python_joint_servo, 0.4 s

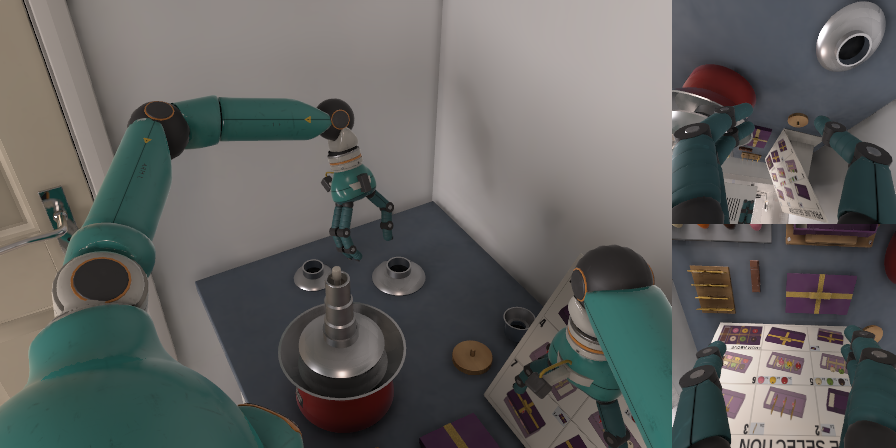R joints 103 53 -68 95 99 -97 -25, 493 -120 247, 0 0 -100, 0 100 0, 126, tips 0 -75 146, 12 74 147, -12 74 147. L joints 94 85 -89 78 -50 72 16, 518 374 173, 3 -43 -90, 98 18 -6, 68, tips 0 43 145, 12 -42 146, -12 -42 147. Torso joints 457. Base. Camera 48 -389 924, 37 70 -62, 86 -50 -5
right.servo_j([1.806, 0.932, -1.185, 1.652, 1.724, -1.688, -0.440])
right.gripper.move(0.126)
right.move_thumb(0.000, -0.075, 0.146)
right.move_index(0.012, 0.074, 0.147)
right.move_middle(-0.012, 0.074, 0.147)
left.servo_j([1.637, 1.479, -1.546, 1.361, -0.865, 1.258, 0.273])
left.gripper.move(0.068)
left.move_thumb(0.000, 0.043, 0.145)
left.move_index(0.012, -0.042, 0.146)
left.move_middle(-0.012, -0.042, 0.147)
torso.move(0.457)
base.move(0.000, 0.000, 0.000)

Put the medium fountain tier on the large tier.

left.servo_j([1.616, 1.218, -1.581, 0.970, -0.987, 1.261, 0.245])
left.move_thumb(0.000, 0.042, 0.145)
left.move_index(0.012, -0.042, 0.147)
